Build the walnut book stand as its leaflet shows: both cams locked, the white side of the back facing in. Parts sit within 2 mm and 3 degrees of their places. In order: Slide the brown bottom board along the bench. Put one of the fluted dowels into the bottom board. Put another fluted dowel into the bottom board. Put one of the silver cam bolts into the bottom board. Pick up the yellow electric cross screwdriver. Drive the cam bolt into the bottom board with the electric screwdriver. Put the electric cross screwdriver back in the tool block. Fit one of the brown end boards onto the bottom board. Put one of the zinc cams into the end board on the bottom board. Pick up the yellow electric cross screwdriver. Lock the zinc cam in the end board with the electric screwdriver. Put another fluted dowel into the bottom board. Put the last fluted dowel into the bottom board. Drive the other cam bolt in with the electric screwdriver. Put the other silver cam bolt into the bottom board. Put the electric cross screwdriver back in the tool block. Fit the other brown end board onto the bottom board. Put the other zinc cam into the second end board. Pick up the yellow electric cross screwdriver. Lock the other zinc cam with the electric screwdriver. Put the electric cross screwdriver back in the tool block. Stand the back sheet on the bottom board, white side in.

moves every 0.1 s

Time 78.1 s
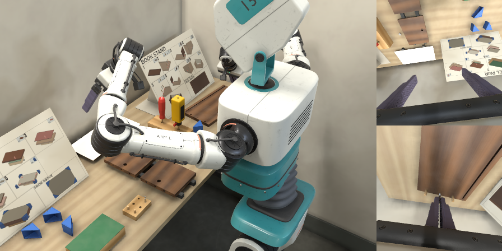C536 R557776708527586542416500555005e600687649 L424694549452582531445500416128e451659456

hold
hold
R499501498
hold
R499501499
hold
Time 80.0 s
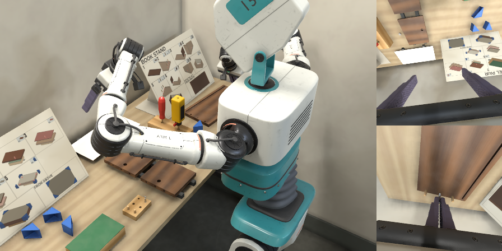C536 R557776708527587542416500555005e600687649 L424693549452582531445500416128e451659456

R501499501
R500498501
hold
hold
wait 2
R501501500
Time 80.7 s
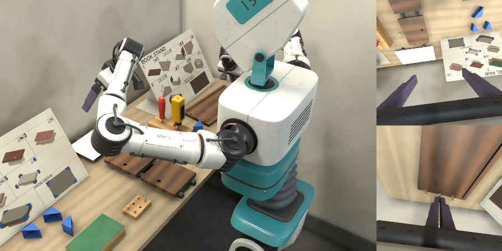C536 R557775709527587542416500555005e600686649 L424693549452582531445500416128e451659456

R501502500
R501503500
R500504500
R500504500
hold
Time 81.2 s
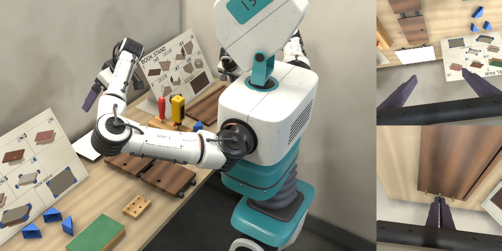C536 R558777708527587542416500555005e600687649 L424693549452582531445500416128e451659456

hold
hold
R500501500500500500514
hold
R499500500
R500500500
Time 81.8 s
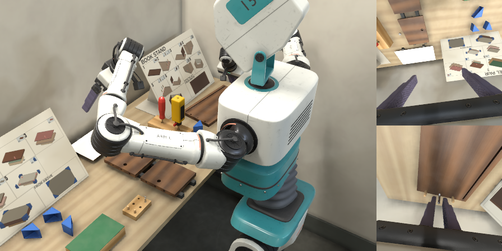C536 R557777708527587542416500555019e600687649 L424694549452582531445500416128e451659456

hold
hold
hold
R497485497
R495469491500501501540
R491462480501505505540
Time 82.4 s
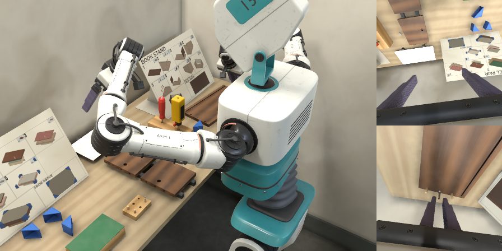C536 R556770707527587542417499555019e602685649 L424693549452582531445500416128e451659456

R488464469502509509540
R486467461502512512540
R485469457502513514540
R485470456502514515522e515493495 Le500501500
R485470456501515515500
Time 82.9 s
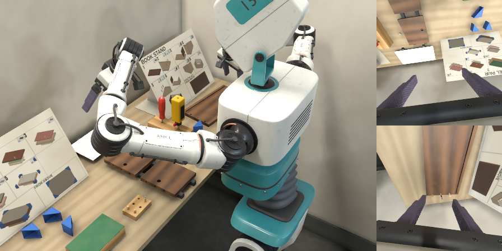C536 R549752686515590542433478571075e613682646 L424693549452582531445500416128e451659456

R484470455500515515500
R484471455499515514500
R483472455498516514500
R482473454497516515500
R478475454497516516500
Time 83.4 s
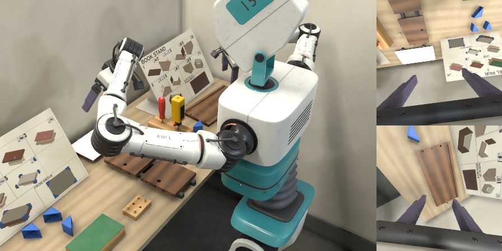C536 R540736661500592539464464586075e615679645 L424693549452582531445500416128e451659456

R474478454497517516500
R470483455496517516500e479487506
R466488456495517516500e473485506
R463493458494517517500e469487505
R461497460494517517500e464490504
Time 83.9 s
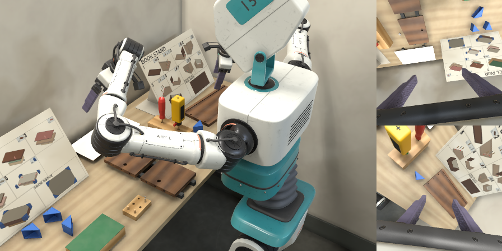C536 R524727637483592535504465594075e602673648 L424694549452582531445500416128e451659456

R459499461493517516500e461489503
R458500461492517516500
R459500462492516516500
R459500462491516516500
R459500462490516516500
